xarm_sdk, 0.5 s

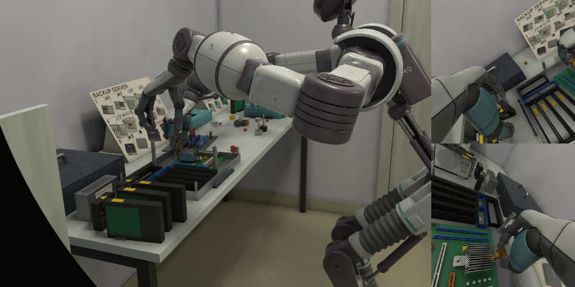R 719 147 853, 5 3 -100, 50 86 6, 4, tips 11 41 153, 32 75 155, 9 55 87. L 591 459 1016, 1 0 -100, -100 1 -1, 63, tips 22 -17 153, 30 -99 154, 6 -100 154. Base. Camera -33 1528 1325, 38 -88 -29, -92 -39 -4
right.set_servo_cartesian([719.0, 146.5, 853.5, 176.7, 1.6, 149.8])
right.set_gripper_position(27)
right.move_thumb(11.2, 41.1, 152.9)
right.move_index(31.6, 75.0, 155.3)
right.move_middle(8.8, 55.4, 86.6)
left.set_servo_cartesian([590.7, 458.8, 1015.6, -179.7, 0.0, -90.4])
left.set_gripper_position(447)
left.move_thumb(21.5, -16.5, 153.1)
left.move_index(30.2, -99.3, 154.4)
left.move_middle(5.7, -99.6, 154.1)
base.move(0.0, 0.0, 0.0)

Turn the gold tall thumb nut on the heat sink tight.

right.set_servo_cartesian([718.7, 146.4, 853.5, 176.7, 1.6, 149.8])
right.set_gripper_position(69)
right.move_thumb(21.4, 34.9, 153.2)
right.move_index(23.6, 80.3, 155.0)
right.move_middle(8.8, 55.3, 85.8)
left.set_servo_cartesian([590.6, 458.7, 1015.7, -179.7, 0.0, -90.4])
left.move_thumb(21.4, -16.6, 153.1)
left.move_index(30.6, -98.7, 154.4)
left.move_middle(5.7, -99.7, 154.1)
base.move(0.1, -0.2, 0.0)
